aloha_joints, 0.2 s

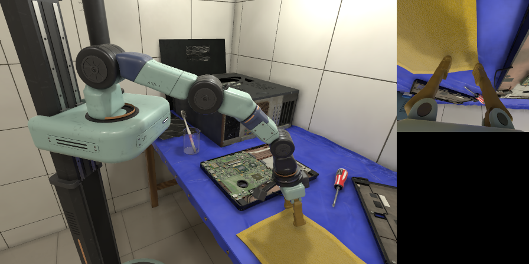R joints -12 96 35 5 30 -11, 511 103 789, 32 11 -94, -33 95 0, 46. Torso joints 800. Camera 386 -390 1235, -26 86 -44, 95 30 1
[-0.202, 1.671, 0.606, 0.090, 0.527, -0.199, 0.46, 0.800]

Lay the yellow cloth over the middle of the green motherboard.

[-0.203, 1.847, 0.289, 0.075, 0.659, -0.179, 0.46, 0.801]
